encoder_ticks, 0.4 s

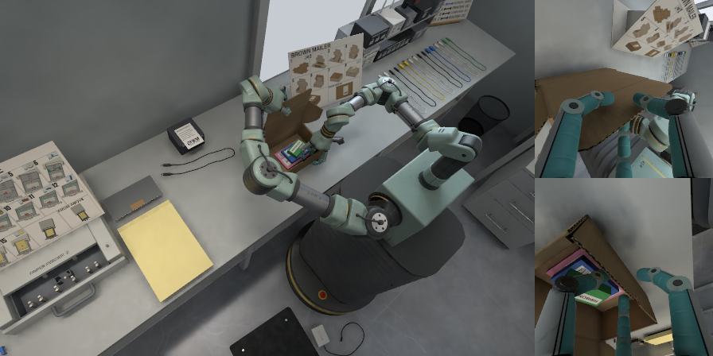R joints 85 16 -88 112 -123 92 128, 409 56 73, 0 27 -96, -50 83 23, 44, tips 0 -30 147, 26 15 147, -26 15 147. L joints 113 41 -102 78 -62 82 -53, 567 129 297, 3 -69 -72, 47 -62 62, 32, tips 0 24 146, 21 -12 146, -21 -12 146. Torso joints 295. Base. Camera 37 757 1190, 31 -38 -87, -61 -78 12
3019,2231,1052,3318,648,3092,3508,44,0,-30,147,26,15,147,-26,15,147,3333,2510,889,2936,1337,2981,1450,32,0,24,146,21,-12,146,-21,-12,146,295,0,0,2048

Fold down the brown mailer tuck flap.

3017,2231,1051,3330,642,3094,3520,44,0,-29,147,26,15,147,-26,15,147,3333,2530,891,2994,1330,2919,1483,20,0,17,147,16,-9,146,-16,-10,146,295,0,0,2048
